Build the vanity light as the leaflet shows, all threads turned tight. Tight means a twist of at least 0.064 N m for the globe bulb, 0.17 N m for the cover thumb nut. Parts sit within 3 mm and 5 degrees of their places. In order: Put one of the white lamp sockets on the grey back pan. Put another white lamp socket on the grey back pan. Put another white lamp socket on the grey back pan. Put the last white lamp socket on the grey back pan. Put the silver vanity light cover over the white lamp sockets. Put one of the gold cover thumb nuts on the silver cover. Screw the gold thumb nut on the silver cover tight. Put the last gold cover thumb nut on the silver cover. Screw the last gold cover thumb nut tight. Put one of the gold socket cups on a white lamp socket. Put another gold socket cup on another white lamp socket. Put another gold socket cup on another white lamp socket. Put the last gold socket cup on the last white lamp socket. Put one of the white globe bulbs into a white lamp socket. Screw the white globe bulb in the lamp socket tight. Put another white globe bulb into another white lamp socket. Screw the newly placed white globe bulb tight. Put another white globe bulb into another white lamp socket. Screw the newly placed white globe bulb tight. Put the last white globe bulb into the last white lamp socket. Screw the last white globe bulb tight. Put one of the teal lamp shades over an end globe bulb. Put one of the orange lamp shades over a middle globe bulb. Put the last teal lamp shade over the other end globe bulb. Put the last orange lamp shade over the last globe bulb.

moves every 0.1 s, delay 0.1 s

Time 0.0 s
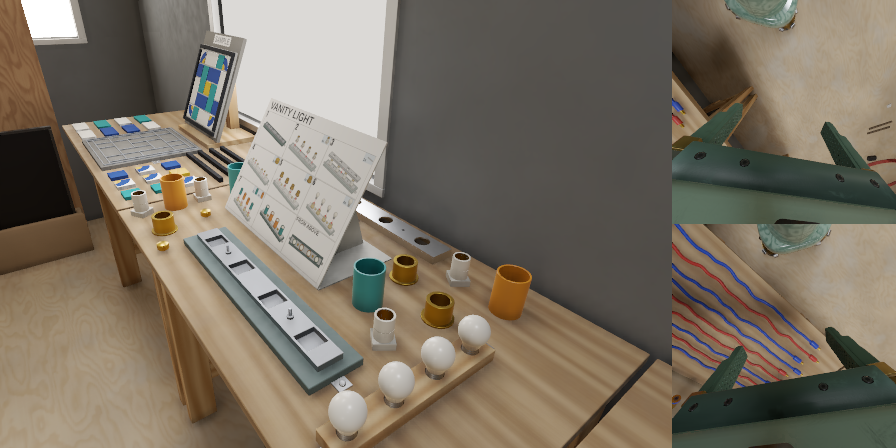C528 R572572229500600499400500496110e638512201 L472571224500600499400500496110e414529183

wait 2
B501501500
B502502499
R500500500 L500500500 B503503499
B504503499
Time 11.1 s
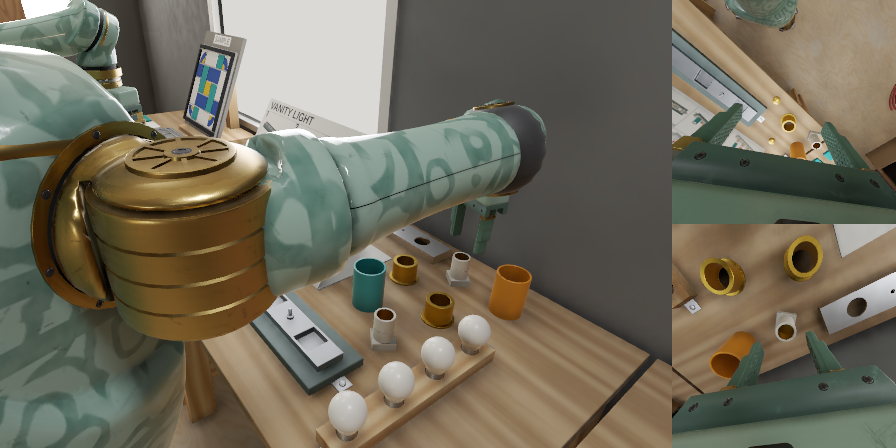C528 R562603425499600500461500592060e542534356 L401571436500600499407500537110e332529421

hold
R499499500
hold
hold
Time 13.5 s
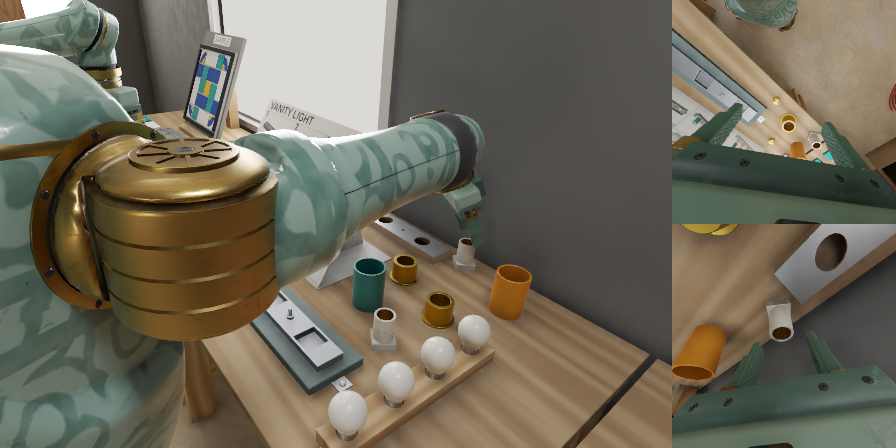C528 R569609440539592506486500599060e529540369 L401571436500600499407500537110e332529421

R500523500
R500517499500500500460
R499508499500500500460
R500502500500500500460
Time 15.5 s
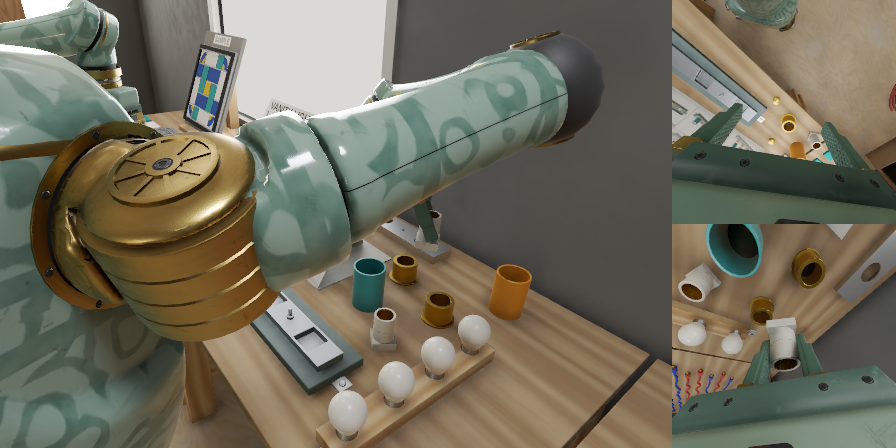C528 R539589408538592493519500598033e546518348 L401571436500600499407500537110e332529421

R437500489500517500500e483507526
R437500491500516501500e480509528
R436500492500516501500
R436501492500515501500
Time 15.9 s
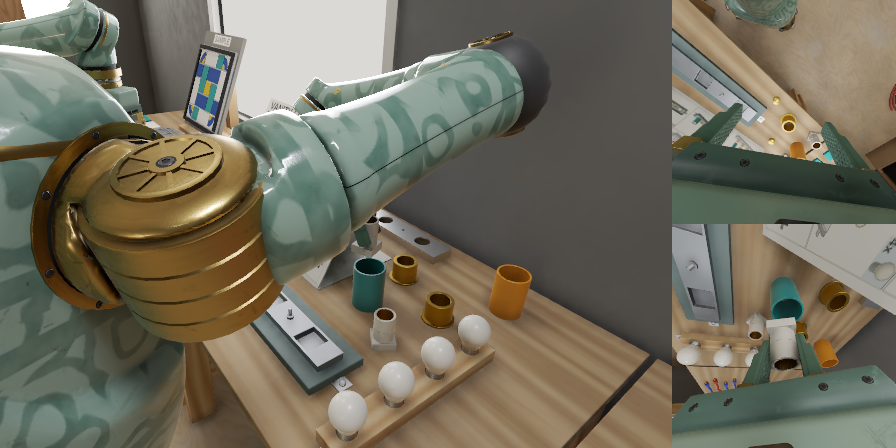C528 R512589402536592484543499590033e539519359 L401571436500600499407500537110e332529421

R436504492499516501500
R439510492499517501500
R451523494500513501500
R464533496500507501500
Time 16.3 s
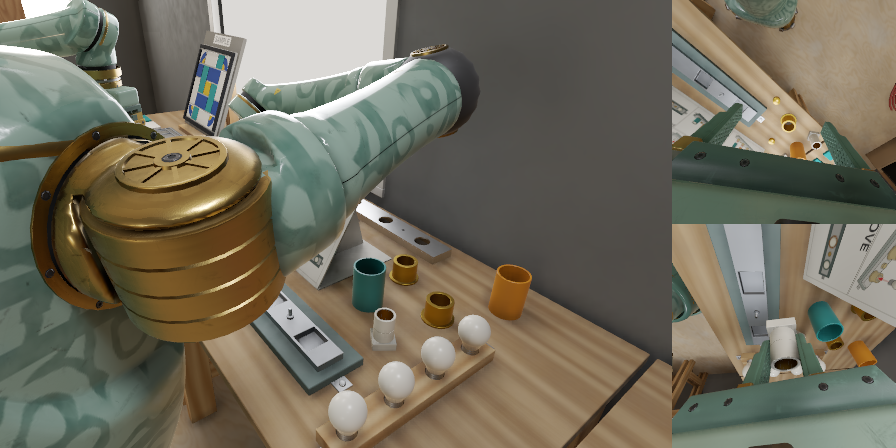C528 R486591399531592475563500577033e526524371 L401571436500600499407500537110e332529421

R479531497500503501500
R492521498
R498510499
hold
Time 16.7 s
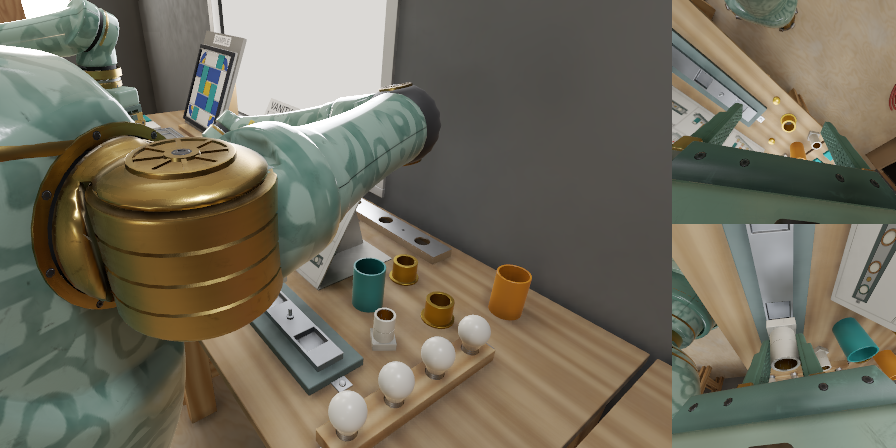C528 R476603397528592473568500573033e520534375 L401571436500600499407500537110e332529421

R500500500
hold
R500501499
R499509499500501499500
R499517500500501498500e497515501
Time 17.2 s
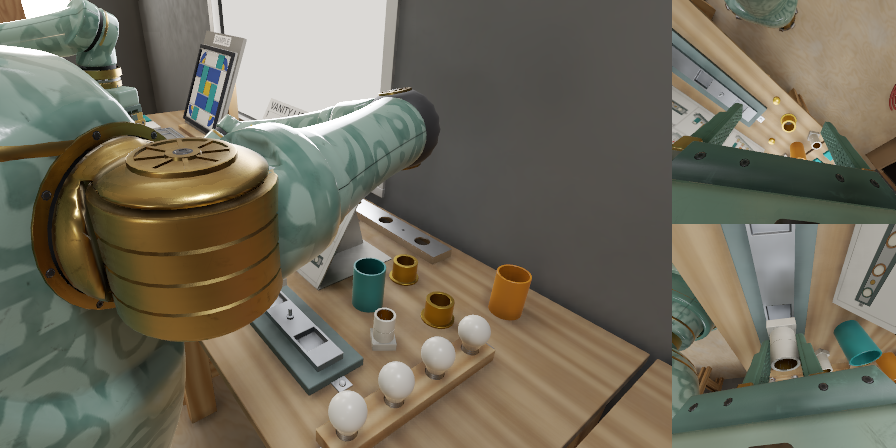C528 R476604397528592473568500573033e520535375 L401571436500600499407500537110e332529421

R500518500501501499500e497516500
R500516500501501499500
R500513499
R500511499
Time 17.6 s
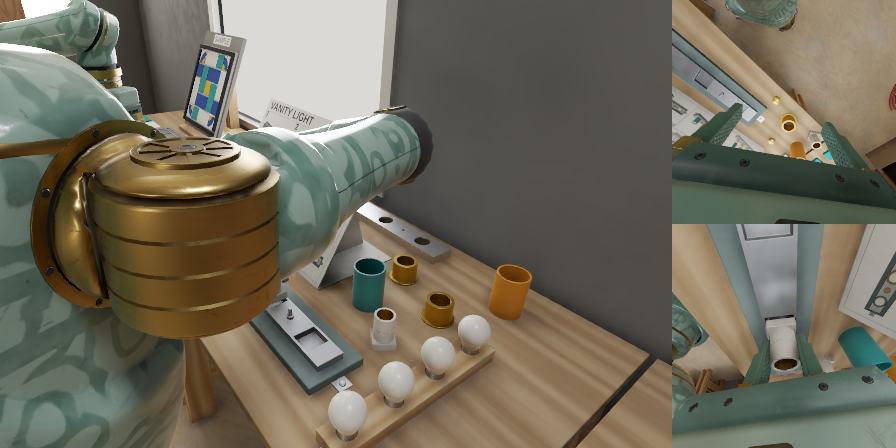C528 R476612398530592473570499572033e519541376 L401571436500600499407500537110e332529421

R500506500
R500502500
hold
hold
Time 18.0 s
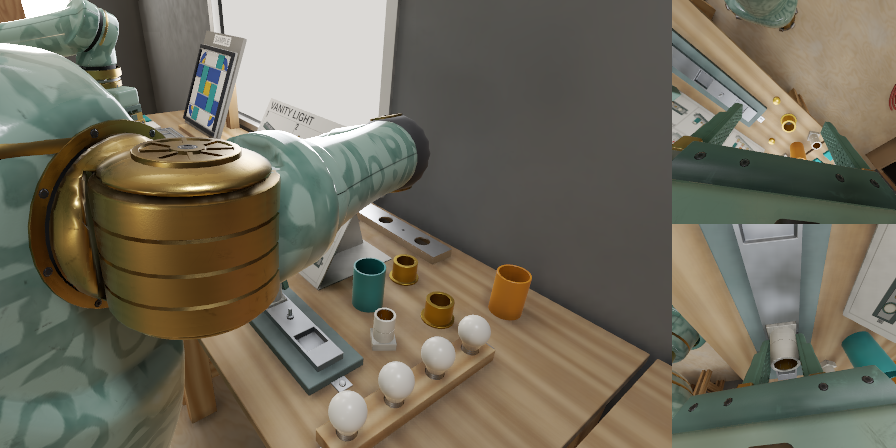C528 R475615397530592473570499572033e518543376 L401571436500600499407500537110e332529421

R500501500500500500515
hold
hold
R500500499
R500495499
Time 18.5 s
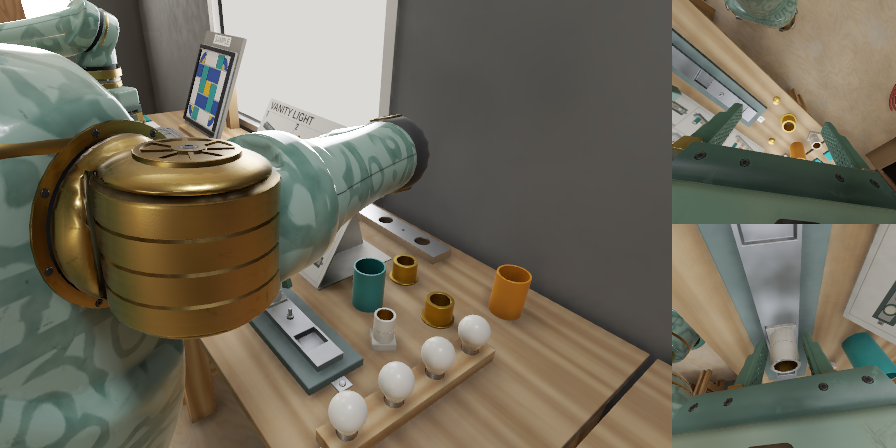C528 R476615398530592473570499572048e518543376 L401571436500600499407500537110e332529421

R500486499
R503475499
R508464497501500501500
R520466491503499504500
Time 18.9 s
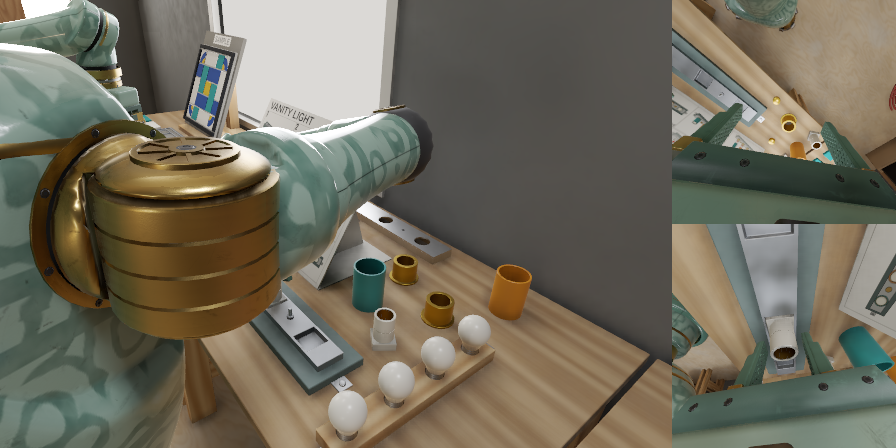C528 R476609397530592473570499572048e519539376 L401571436500600499407500537110e332529421

R537480485506497507500
R548493482508496509512
R551499480509496510500e553504441
R550501480508496510500
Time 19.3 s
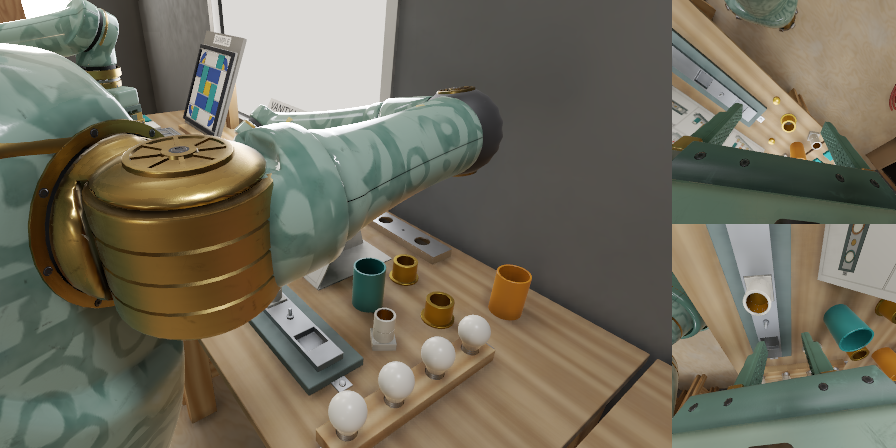C528 R490600392521596482567499574056e537532362 L401571436500600499407500537110e332529421

R550503480508496510500
R547505481507496509500
R543508483507496508500
R533510487505497506500
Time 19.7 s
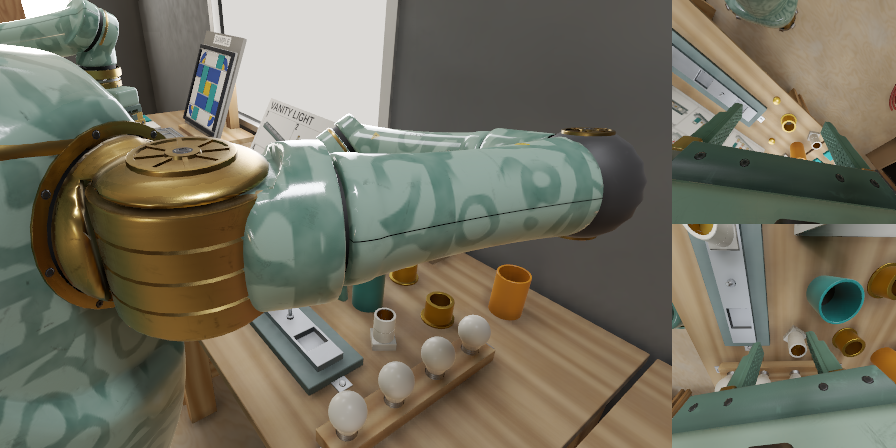C528 R512601384506600495562500578060e555535332 L401571436500600499407500537110e332529421

R520511492502499503500
R509509496
R503504499
hold
